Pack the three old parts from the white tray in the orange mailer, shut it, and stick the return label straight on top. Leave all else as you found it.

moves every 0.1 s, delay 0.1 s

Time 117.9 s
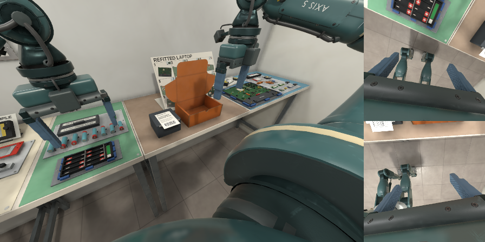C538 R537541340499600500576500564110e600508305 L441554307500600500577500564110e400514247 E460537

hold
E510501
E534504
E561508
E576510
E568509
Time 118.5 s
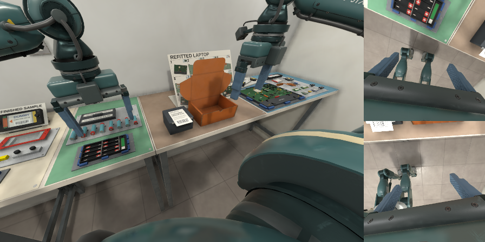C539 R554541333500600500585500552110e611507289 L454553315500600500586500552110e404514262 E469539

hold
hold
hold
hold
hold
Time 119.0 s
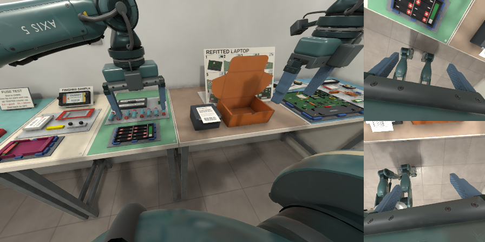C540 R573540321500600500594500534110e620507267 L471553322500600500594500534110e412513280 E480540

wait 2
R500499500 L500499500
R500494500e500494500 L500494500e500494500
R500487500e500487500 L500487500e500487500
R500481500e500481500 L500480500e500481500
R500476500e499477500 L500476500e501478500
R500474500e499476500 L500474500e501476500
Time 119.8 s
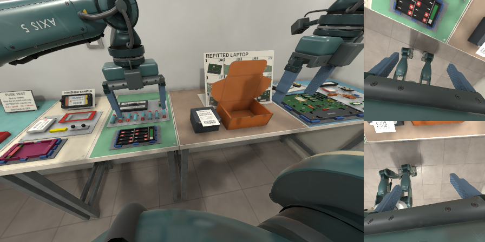C540 R573539321500600500594500534110e620508267 L471552322500600500594500534110e412514280 E480540

R500475500e499477500 L500475500e501477500
R500478500e500479500 L500478500e500479500
R500480500e500479500 L500481500e500479500
R500480500e500479500 L500480500e500479500
R500479500e500479500 L500479500e500479500
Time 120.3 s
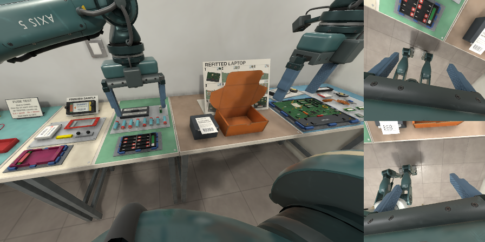C540 R573538321500600500594500534110e620507267 L471551322500600500594500534110e413514280 E480540

R500479500e500479500 L500479500e500479500
R500479500e500479500 L500480500e500479500
R500482500e501481500 L500483500e499481500
R500488500e502486501 L500488500e499485501
Re502494501
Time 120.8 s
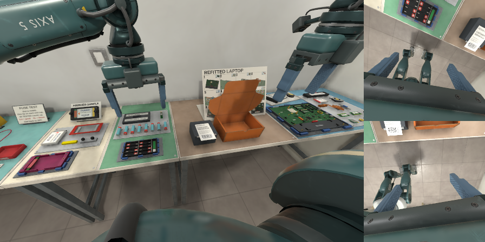C540 R573539321500600500594500534110e620507267 L471552322500600500594500534110e412514280 E480540

hold
hold
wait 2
R500500500
B500499500
B500497501
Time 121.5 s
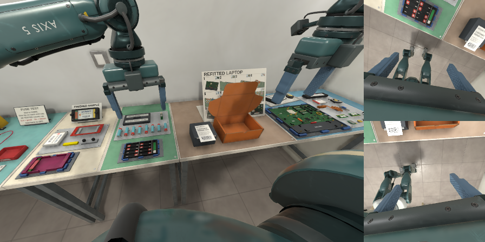C540 R573540321500600500594500534110e620507267 L471553322500600500594500534110e412513280 E480540

B500495501
B500493502
B499490502
B499488503
B499487503
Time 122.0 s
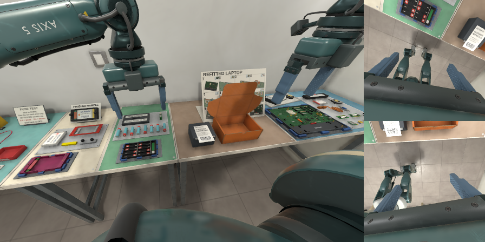C540 R573540321500600500594500534110e621507267 L471553322500600500594500534110e412513280 E480540

B499486504
B499483504
B500481505
B500480505
B499478506
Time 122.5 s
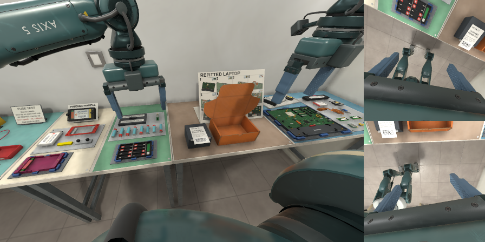C540 R573540321500600501594500534110e621507267 L471553322500600500594500534110e412513280 E480540

B498476506
B498475507
B499473507
B499472507
B499470507
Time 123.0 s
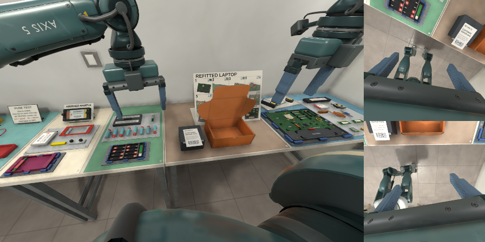C540 R573540321500600500594500534110e620507267 L471553322500600500594500534110e412513280 E480540

B499469508
B499467508
B498466509
B498465509
B498465509
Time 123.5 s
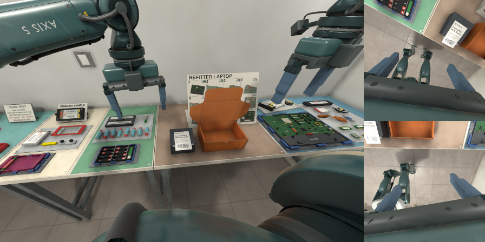C540 R573540321500600500594500534110e621507267 L471553322500600500594500534110e412513280 E480540

B499464509
B499462510
B498461510
B498461510
B498460510
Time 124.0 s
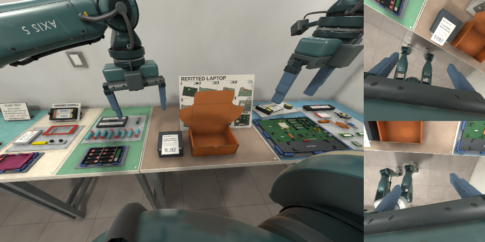C540 R573540321500600500594500534110e622507268 L471553322500600500594500534110e414513280 E480540

B498460510
B498459510
B499459510
B499459510
B498459511
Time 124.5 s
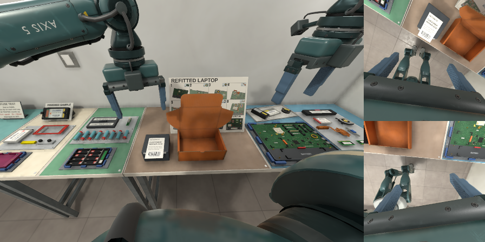C540 R573540321500600500594500534110e620507267 L471553322500600500594500534110e412513280 E480540

B498458511
B498458511
B498459510
B498460510
B498460510
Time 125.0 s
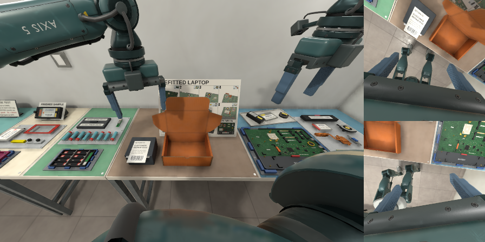C540 R573540321500600500594500534110e620507267 L471553322500600500594500534110e412513280 E480540

B498460510
B499460510
B499461510
B498461510
B498462510
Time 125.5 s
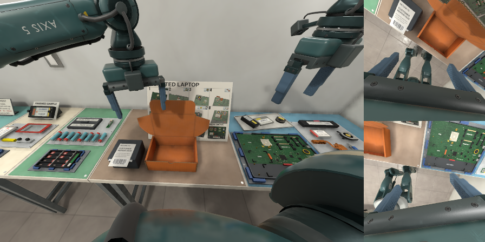C540 R573540321500600500594500534110e622507268 L471553322500600500594500534110e414513280 E480540

B498463509
B499465509
B499466509
B499467508
B498468508
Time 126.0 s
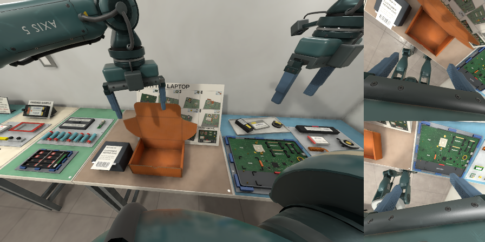C540 R573540321500600500594500534110e620507267 L471553322500600500594500534110e412513280 E480540

B498469508
B499470508
B499472507
B499474506
B499475506
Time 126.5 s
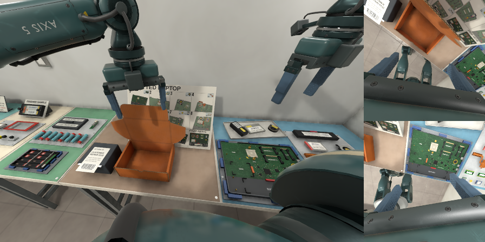C540 R573540321500600500594500534110e620507267 L471553322500600500594500534110e412513280 E480540

B499477506
B499479506
B499480505
B499482504
B499484504
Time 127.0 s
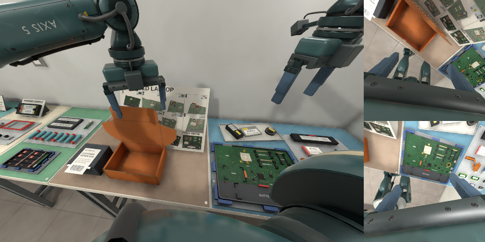C540 R573540321500600500594500534110e621507267 L471553322500600500594500534110e412513280 E480540

B499486504
B499487503
B499489503
B500491502
B500494502
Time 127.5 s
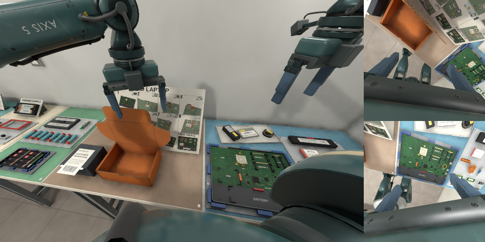C540 R573540321500600500594500534110e620507267 L471553322500600500594500534110e412513280 E480540

B500496501
B500497501
L500500500
hold
hold
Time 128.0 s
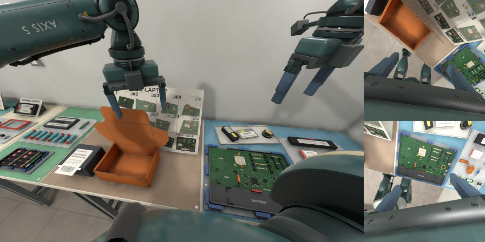C540 R573540321500600500594500534110e620507267 L471553322500600500594500534110e412513280 E480540

hold
hold
hold
R500501501
R501502502500501501500
R503505505501502502500
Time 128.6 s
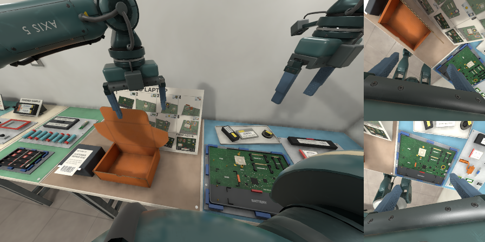C540 R573540321500600500594500534110e620507267 L471553323500600500594500534110e412513280 E480540

R505508509502503503500e504508499
R507511513502503504500e504509499
R508514516502504505500e506513500
R509517518503505506500e507517501
R510521521503506506500
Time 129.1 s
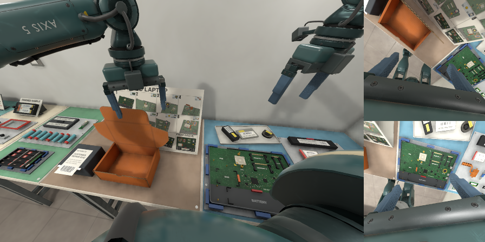C540 R575545326493600503595506529110e623512267 L471553322500600500594500534110e412513280 E480540

R510525523503505506500
R509529524503505506500e506522505
R507532525504505506500e506527507
R505535527504504505500e504526510
R503538528504503504500e502524512
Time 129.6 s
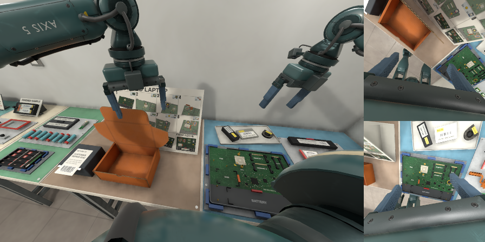C540 R580559338482598510597516521110e626524270 L471553323500600500594500534110e412513280 E480540

R500540527503502503500e500522514
R497540527504501502500e499522515
R495540526504500501500e498521516
R492539525504499499500e497518517
R490538523504498498500e494515519
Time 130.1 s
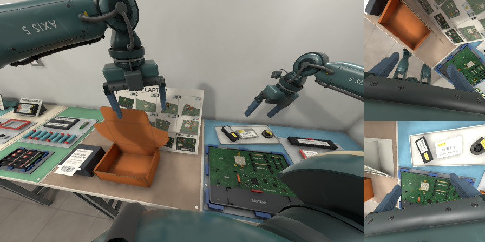C540 R580580353477596517596520519110e626536277 L471553322500600500594500534110e412513280 E480540

R489535522504497497500
R489533520505496497500
R488529519505495496500e492508517 Le501500500
R489526517505494495500e492506517
R489522518505494495500e492504517
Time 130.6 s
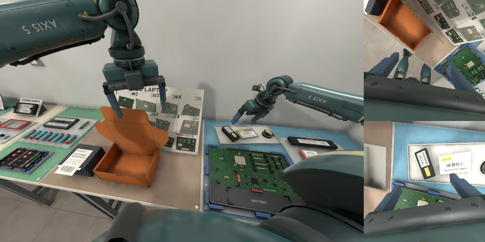C540 R574598364480595522596514526110e622543287 L471553322500600500594500534110e412513280 E480540

R491521514504494495500e493503514
R494515511504495496500e495500512
R495512509504496496500e495499509
R495508507503497497500
R497506505502498498500
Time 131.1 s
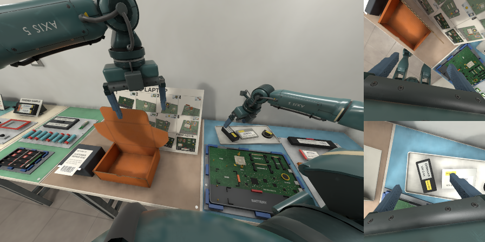C540 R570608372486595529593503536110e618544294 L471553322500600500594500534110e412514280 E480540

R499504503501499498500
hold
hold
hold
R500504500500499500460 L485502494500492500460
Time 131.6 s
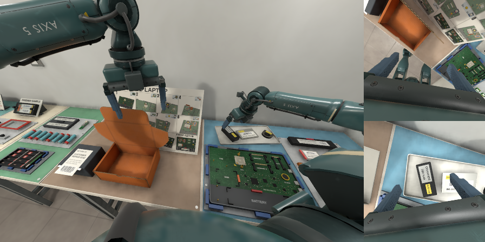C540 R569610374488595530593500538110e617545296 L471553322500600500594500534110e412514280 E480540

R500508500500499500460 L469503487500484500460
R500509500500500500460 L461504484500480500460
R500509500500500500462 L462504484500480500460
R501509500 L463504485500481500460
R501509500 L463504485500481500460
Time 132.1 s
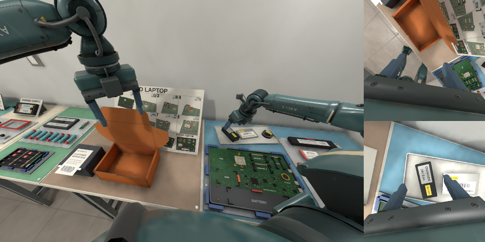C540 R569614374488595530592500539075e617545297 L455555316500600500580500560076e396515270 E480540

R501509500 L463504485500481500463e473502473
R501510500 L463504485499481500500e475502472
R501511500 L463503485499481500500e477503472
R501512500 L463504485500480500500
R500514500 L463504485500480501500
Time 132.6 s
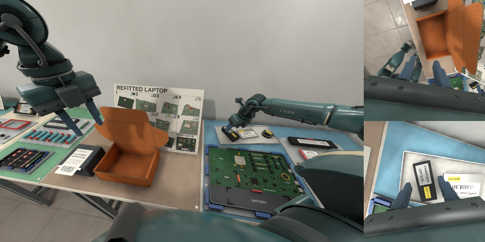C540 R569619374488595530592500539060e616547297 L435557307501600500554500584034e382517254 E480540

R500517500 L463504484500481501500
R500517500 L463504485500481500500
R500514500500500501460 L463504485500481500500
R500508500500500501460 L463504484499481500500
R500503500500500500460 L463503485500481500500
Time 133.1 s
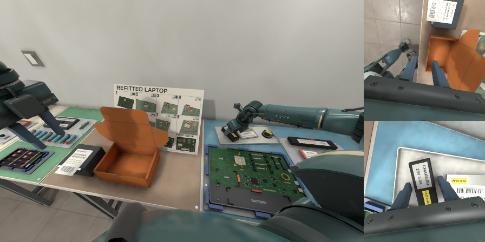C540 R569627374487595530592500539059e615548299 L417559300500600500524500597034e374521241 E480540

R500500500500500500460 L462504485500481500500e491505469
R500500499500500500490 L463504485500481501500e492506470
R500500500500500500490 L463503485500480501500
R500500500500500500490 L463504485500480500500
L463505484500481500500
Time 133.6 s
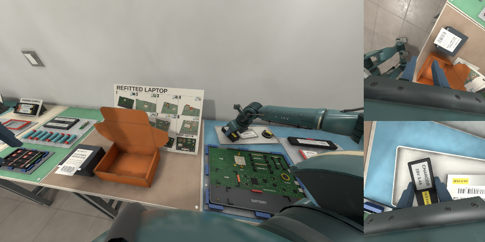C540 R569627374487594530592501539044e615548299 L397561292500600500488500599034e369526225 E480540

L465504485500482500500
L478502491500489500500
hold
hold
hold
